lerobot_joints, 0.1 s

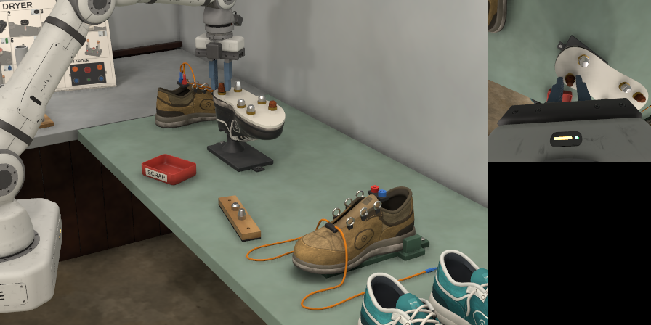R joints -37 36 67 0 77 157, 566 382 181, 0 0 -100, 86 -50 0, 24. Torso joints 339. Camera 371 -1527 777, 12 91 -39, 99 -14 -1
{"j1.pos": -37.1, "j2.pos": 35.7, "j3.pos": 67.3, "j4.pos": -0.2, "j5.pos": 76.8, "j6.pos": 157.5, "grip.pos": 22, "t1.pos": 338.5}

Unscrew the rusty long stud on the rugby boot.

{"j1.pos": -37.2, "j2.pos": 35.7, "j3.pos": 67.3, "j4.pos": -0.1, "j5.pos": 76.8, "j6.pos": 131.3, "grip.pos": 2, "t1.pos": 338.5}
